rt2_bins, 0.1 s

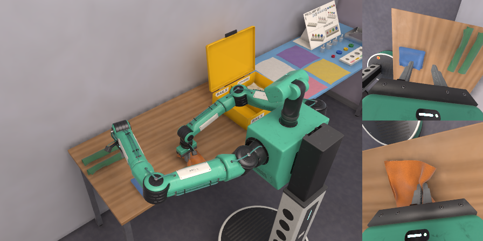R 478 235 20, 0 -5 -100, 1 100 -5, 4. L 535 579 215, 1 0 -100, 100 -1 1, 49. Base. Camera -554 1061 1519, 59 -45 -67, -62 -79 -1

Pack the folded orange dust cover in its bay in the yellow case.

0 128 127 133 129 128 128 240 128 128 128 128 128 128 141 128 128 128
